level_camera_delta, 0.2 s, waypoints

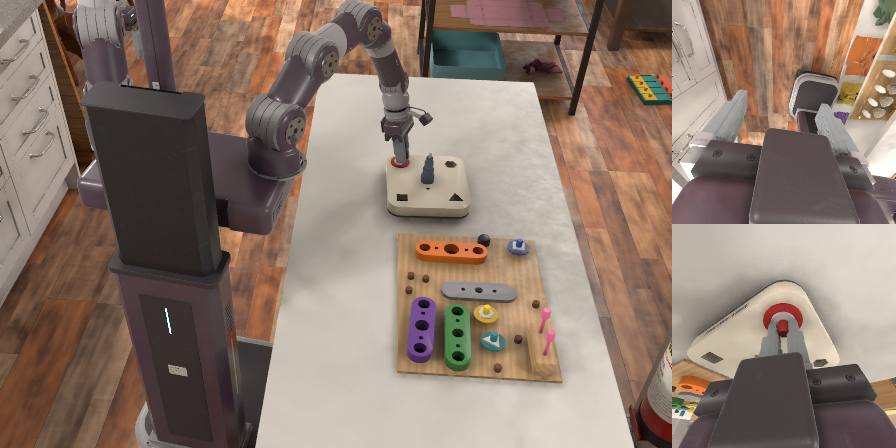R 199 1159 1669, 16 98 -7, 41 0 91, 14. L -564 932 1822, 0 100 0, 98 0 -22, 94. Base. Camera 1219, 1 64 76, 100 -1 0

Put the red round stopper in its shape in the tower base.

R500500501500500500513 L500500500500500500500 B500500500
